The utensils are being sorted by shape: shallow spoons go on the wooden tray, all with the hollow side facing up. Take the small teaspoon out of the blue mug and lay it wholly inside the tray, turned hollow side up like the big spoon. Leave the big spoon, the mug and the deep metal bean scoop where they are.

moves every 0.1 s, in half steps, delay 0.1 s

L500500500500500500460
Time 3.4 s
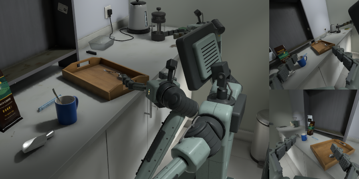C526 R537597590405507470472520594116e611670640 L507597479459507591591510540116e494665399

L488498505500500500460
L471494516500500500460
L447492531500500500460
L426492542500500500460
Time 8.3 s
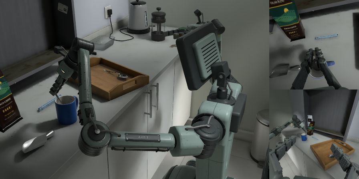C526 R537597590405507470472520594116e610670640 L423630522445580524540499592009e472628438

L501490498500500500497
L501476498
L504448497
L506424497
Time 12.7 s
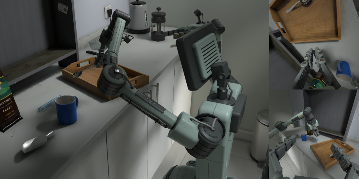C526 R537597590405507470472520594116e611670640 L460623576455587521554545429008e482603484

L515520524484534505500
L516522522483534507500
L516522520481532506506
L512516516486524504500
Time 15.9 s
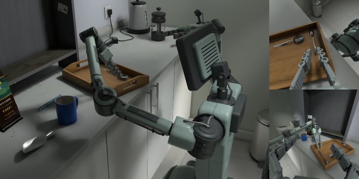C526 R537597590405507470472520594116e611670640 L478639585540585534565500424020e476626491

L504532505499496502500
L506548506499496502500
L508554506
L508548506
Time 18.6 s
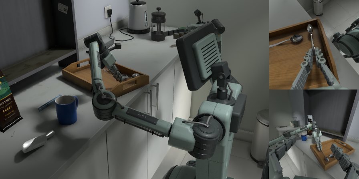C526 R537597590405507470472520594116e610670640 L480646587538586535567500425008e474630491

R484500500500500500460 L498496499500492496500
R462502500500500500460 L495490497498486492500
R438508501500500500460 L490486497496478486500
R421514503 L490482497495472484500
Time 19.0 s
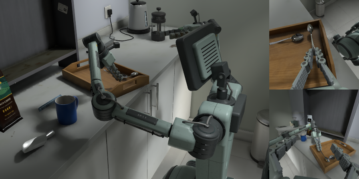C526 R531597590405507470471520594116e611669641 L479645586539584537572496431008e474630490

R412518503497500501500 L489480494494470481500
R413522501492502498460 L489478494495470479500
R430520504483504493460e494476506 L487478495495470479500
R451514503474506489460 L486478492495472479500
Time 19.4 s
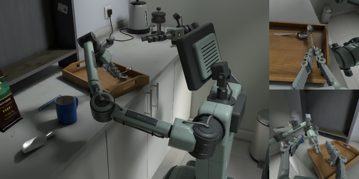C526 R512602591405508470473525593077e613664642 L477640585542580543585482450008e473630487

R465510502470506488460 L486478492495472479500
R472508501470508488460 L486480492493472478500
R475510500470508488466 L486480492493472478500
R477508501470506488500 L484480492493472478500
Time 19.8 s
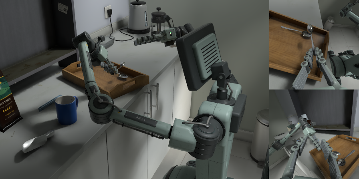C526 R504604591404511473480547586044e610660643 L474636584545575549589466470008e472630484

R477508501470506488500 L484480492493472478500
R477510501471508487500 L484480492493474478500
R477510501471508487500 L485480490494474477500
R475508500470508488500 L482480491494474477500
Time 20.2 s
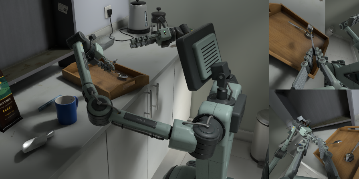C526 R499606591404514475490567574030e604660643 L470631582546570555586450491008e471629480

R477508501470508488500 L484480492494474477500
R477508501470508488500 L484480492495474475500
R478508499470508488500 L484482492495474475500
R477510501470508488500 L484482492494476474500
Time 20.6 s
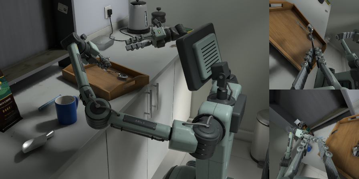C526 R494608592404517477501583556030e597660643 L467627580547563562575434510008e470630476

R478510502470508488500 L484482492494476474500
R478508499471510491500 L486482492494476474500
R478510499471510491500 L486484492494478474500
R479508500470510488500 L483486493494478474500
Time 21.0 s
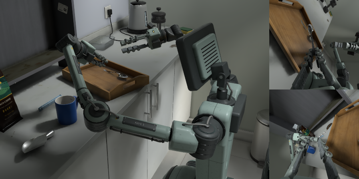C526 R489610592404520479512593535030e591661643 L463623578547557567556422526008e470630472

R479508500470510488500 L485486494494478472500
R479508500471510491500 L488486493494478472500
R479508500471510491500 L488486496494478472500
R479510500471510491500 L488488496494480472500
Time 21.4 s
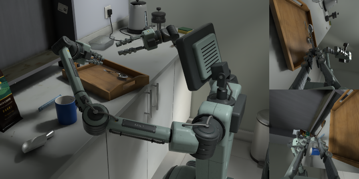C526 R484612592404523481521597511030e585661642 L460619577547550573533414538008e469631468

R479508500471510491500 L488488496495480470500
R482508500471512491500 L490488497495480470500
R482506500471512491500 L491490500495480470500
R482508500471512491500 L493492501495482470500
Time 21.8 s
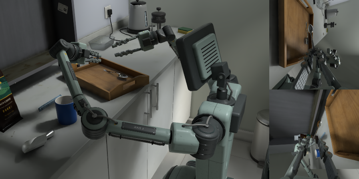C526 R479614592405526484528595487030e579662640 L458617576545543578506411545008e468632465

R482508500471512491500 L493494501496482469500
R482508500471512491500 L494494503496482469500
R479508500472510492500 L495494504495484470500
R475510500474510493500 L498496508495486475500
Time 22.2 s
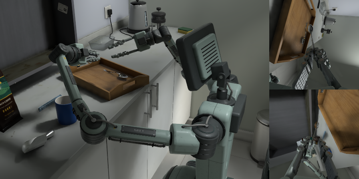C526 R475615592405529486532587463030e573663639 L456615577543535583478414547008e468634461

R471510498484508496500 L501500514498492483500
R472510497494504499500 L507504517500496491500
R485506499498500499500 L505504512500498496500
hold
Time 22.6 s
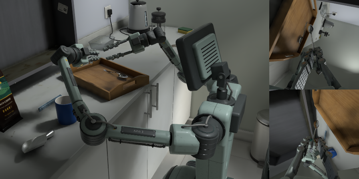C526 R469618591406530487533582453030e568664636 L457616580542531585466418547008e468635461

R500498500
hold
R498502499
R488504498501500498500
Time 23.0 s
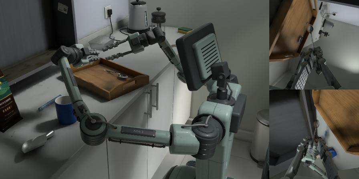C526 R469618591406530487533582453030e568664636 L457616580542531585466418547008e468635461

R472508497505500496500
R457512495
R453514495
R462514495
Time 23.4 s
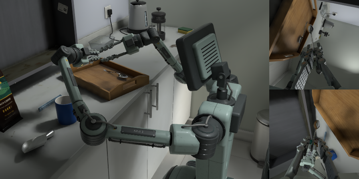C526 R462620590406533487535582455030e564663634 L457616580542531585466418547008e468635461

R472510497
R483504498500502500500
R489502499
R496502498
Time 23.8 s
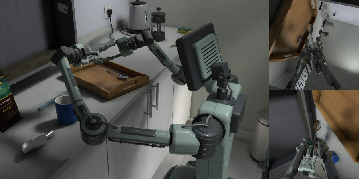C526 R456622590406533488535582455030e560664632 L457616580542531585466418547008e468635461

hold
hold
R500500500500500500476
hold
hold
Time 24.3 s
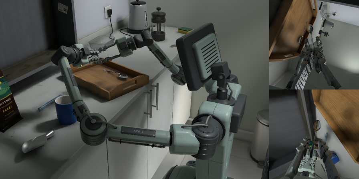C526 R456622590406533488535582455030e559664632 L457616580542531585466418547008e468635461

hold
hold
hold
hold
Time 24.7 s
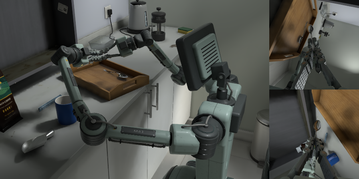C526 R456622590406533488535582455006e559664632 L457616580542531585466418547008e468635461

hold
L500500500500500500522
hold
hold
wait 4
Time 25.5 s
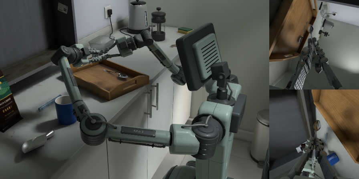C526 R456622590406533488535582455006e559664632 L457616580542531585466418547024e468635461

hold
L499498497
L496496491
L489488474
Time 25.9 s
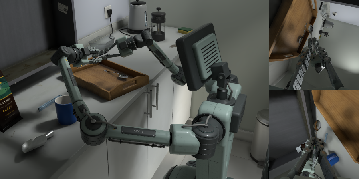C526 R456622590406533488535582455006e559664632 L457615579542531585466418547030e468635461

L482480452
L478472434
L481464422e505482453
Re504498502 L486456416
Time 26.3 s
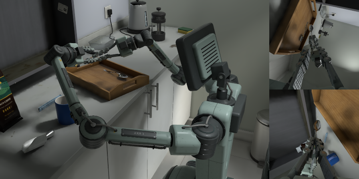C526 R456622590406533488535582455006e559664632 L453610567542531585466418546030e468634455

L492454414
L494454418
L498460424
L501466439
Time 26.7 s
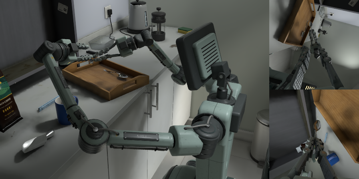C526 R456622590406533488535582455006e560664632 L451601549542531586466418546030e470630444

L503474456
L502486476
hold
L500498500
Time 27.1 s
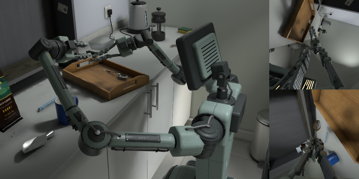C526 R456622590406533488535582455006e560664632 L451596540542531585466418546030e472628438

hold
hold
R507500499508498498500
R513500500516498495500
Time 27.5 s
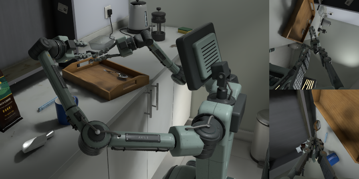C526 R456622590406533488535582455006e560664632 L451596540542531585466418547030e472628438

R519500499526498494500
R522504498532498490500
R521506500534496487500
R520506501534496487500
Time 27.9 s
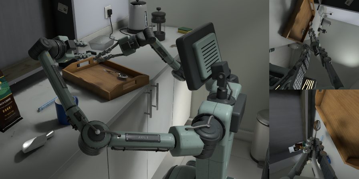C526 R461622589409541494541588474006e560659633 L451596540542531585466418547030e472628438

R517510502534494487500
R515512501534492484500
R512514504532492483500
R512516504532492483500
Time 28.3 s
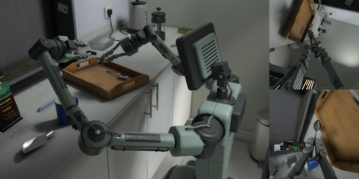C526 R464625590414551502551586500006e560652634 L451596540542531585466418547030e472628438

R511518506532490483500
R508518506530488482500
R505520507530488482500
R502522508528488481500
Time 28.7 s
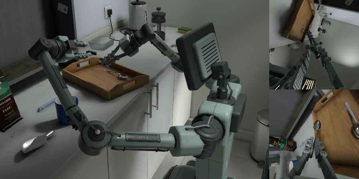C526 R466629591421561509561575524006e559647634 L451596540542531585466418547030e472628438

R502522508527486478500
R501522507527484478500
R499524506525484479500
R498524508525484479500
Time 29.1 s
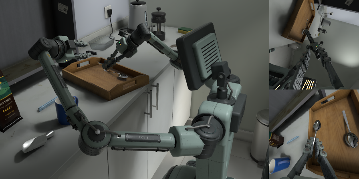C526 R466634593430570515568558546006e557643633 L451596540542531585466418547030e472628438

R497526510524482476500
R497526510521480477500
R497526510521480477500
R496526507519478476500e497476496
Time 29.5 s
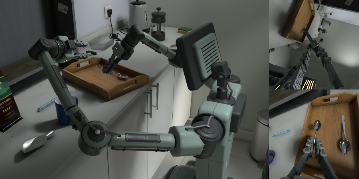C526 R466640595441579519568536564006e554640631 L451596540542531585466418547030e472628438

R494526506518478475500e498464495
R495524509515478476500e495472493
R494526506512476477500e490480490
R494528506512476477500e495478493
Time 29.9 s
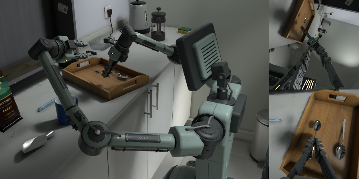C526 R465646597453586520560514579006e553634630 L451596540542531585466418547030e472628439

R495534504508482484500e497488496
R495534504505490491500
R495528504
R497516501
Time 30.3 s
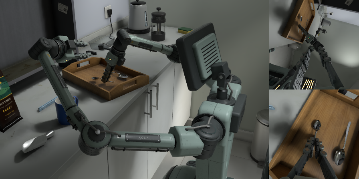C526 R463653598461590520551503586006e552632629 L451596540542531585466418547030e472628439

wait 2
R500500500
hold
R500500500500500500520
hold
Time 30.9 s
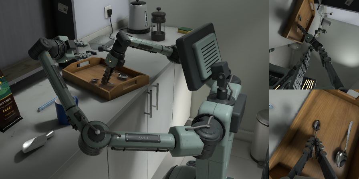C526 R463654598461590520551503586006e552633629 L451596540542531585466418547030e472628439

hold
hold
hold
hold
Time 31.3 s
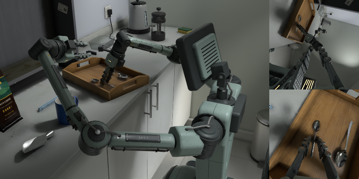C526 R463654598461590520551503586026e552633629 L451596540542531585466418547030e472628439

R500498500
R500492500
R503484499
R509464496
R516444491e506462497
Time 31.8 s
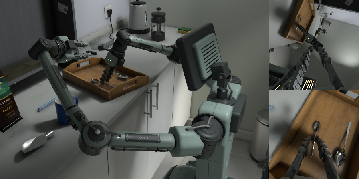C526 R464652598461590520551503586026e552632629 L451596540542531585466418547030e472628439

R525428486e516438495
R535422485e526424494
R540424480500500500500e533424493
R538432480e535426489
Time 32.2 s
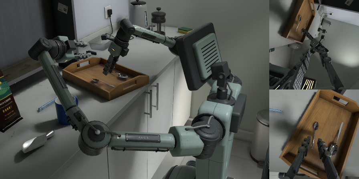C526 R468640595460590520551503586026e555620628 L451596540542531585466418547030e472628438

R531450485e528444490
R521468491e517468493
R509486496
hold
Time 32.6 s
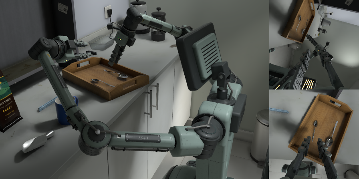C526 R476626591460589520551503586026e561608626 L451596540542531585466418547030e472628439

R500498500
hold
hold
hold
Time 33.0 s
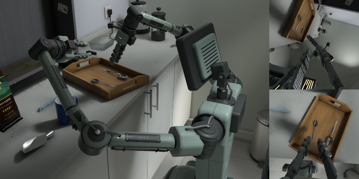C526 R476625591460590520551503586026e561607626 L451596540542531585466418547030e472628439

hold
hold
hold
hold
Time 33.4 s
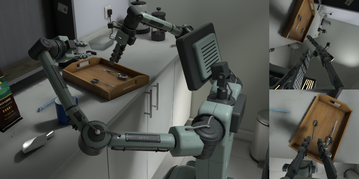C526 R476625591460590520551503586026e561607626 L451596540542531585466418547030e472628439

hold
hold
hold
hold
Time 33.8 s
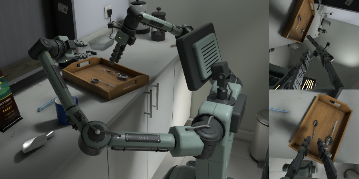C526 R476625591460590520551503586026e561607626 L451596540542531585466418547030e472628439

done
